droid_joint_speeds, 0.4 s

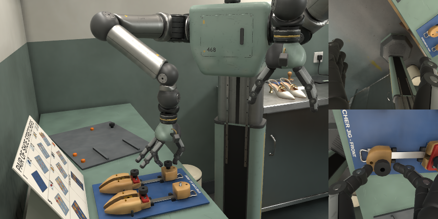R joints 98 23 -127 119 -59 -11 -137, 407 -123 929, 5 -4 -100, 75 -66 6, 36, tips 0 -28 145, 23 101 131, 0 25 147, -23 103 129. L joints 138 40 -130 111 -73 31 -118, 498 257 1207, 0 0 -100, 0 -100 0, 126, tips 0 76 145, 23 -74 147, 0 -74 147, -23 -74 147. Torso joints 853. Base. Camera 1325 354 1429, -85 -45 -29, -45 89 -4

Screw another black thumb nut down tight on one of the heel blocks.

[0.05, 0.00, -0.08, 0.03, 0.11, -0.02, -0.89, 0.90, 0.000, 0.011, 0.000, 0.000, 0.000, 0.000, 0.000, -0.013, 0.000, 0.000, 0.000, 0.000, 0.00, 0.00, 0.00, 0.00, 0.00, 0.00, 0.00, 0.00, 0.000, 0.000, 0.000, 0.000, 0.000, 0.000, 0.000, 0.000, 0.000, 0.000, 0.000, 0.000, 0.000, 0.000, 0.000, 0.000]
